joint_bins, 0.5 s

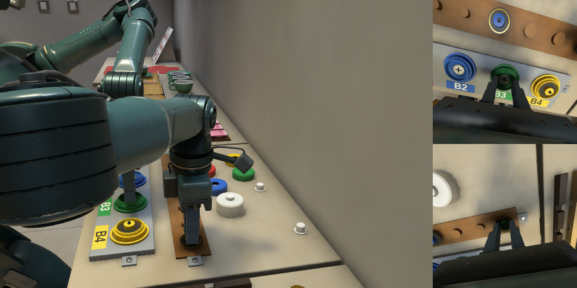R joints 113 48 -113 118 -78 78 -114, 393 -185 31, -1 0 -100, 0 -100 0, 20. L joints 120 3 -108 113 -66 66 -80, 290 -46 43, -1 1 -100, 0 -100 -1, 29. Torso joints 263. Base. Camera 323 -681 391, 21 91 -37, 98 -21 2

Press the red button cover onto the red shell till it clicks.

129 128 129 128 130 129 128 27 130 148 124 123 132 137 103 160 128 128 128 128
